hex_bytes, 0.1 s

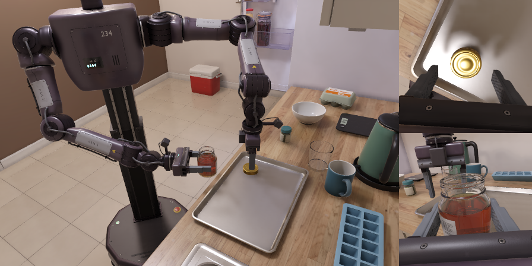R -7 599 758, 100 1 -9, -9 0 -100, 69. L 148 624 796, 0 100 0, -10 0 -100, 82. Camera 684, -4 53 85, 100 7 0

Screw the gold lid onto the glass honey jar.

8008008008008008007758048028888008008004AA
